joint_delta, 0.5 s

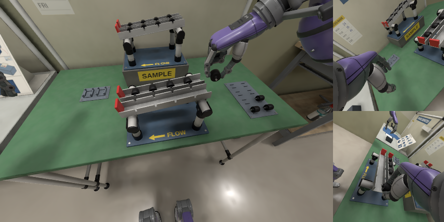R joints 91 64 -33 114 108 -90 -23, 423 -215 1085, 0 0 -100, 30 95 0, 13, tips 15 27 124, 15 65 125, 7 44 63, -10 42 56. L joints 152 93 -96 125 94 -78 18, 409 330 1097, 0 0 -100, -96 29 0, 46, tips 15 -16 124, 24 -77 125, 7 -77 126, -10 -40 66. Torso joints 405. Base. Head -11 52. Camera 168 -15 1278, 60 -12 -79, -20 -98 0

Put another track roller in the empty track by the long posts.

R503398458503500480432487t501512497i502487496m500500500r500500500 L501500502500502498500501t500500500i500501500m500501500r500500500 T499 B500500500 E500500
